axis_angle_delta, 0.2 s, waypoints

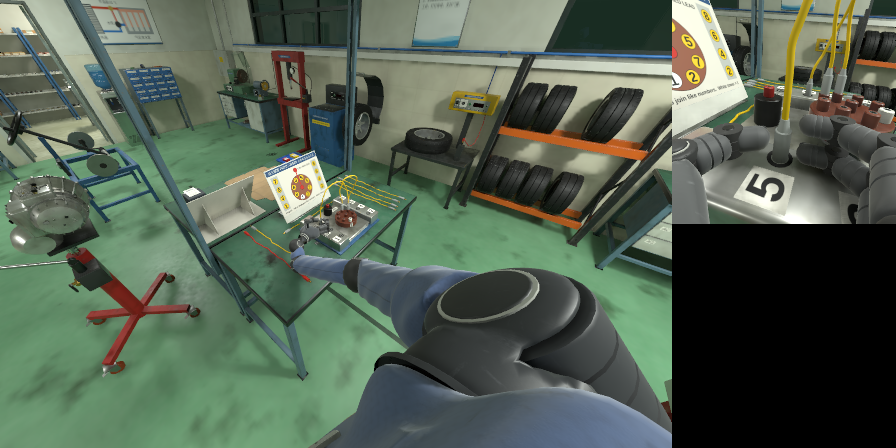R 970 -658 902, 42 -90 -9, -91 -42 4, 26, tips 0 -25 159, 15 23 160, -15 23 160. Base. Head -40 39. Camera 123 -62 1734, 59 -49 -64, -64 -77 0

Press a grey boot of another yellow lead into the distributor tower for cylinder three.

position: 0.0 0.2 0.0; rotation: -0.83 -0.56 0.01 0.1; gripper: 2.6; thumb: 0.0 0.1 0.0; index: 0.0 0.0 0.0; middle: 0.0 0.0 0.0
base: 0.0 0.0 0.0
head: 0.1 0.0
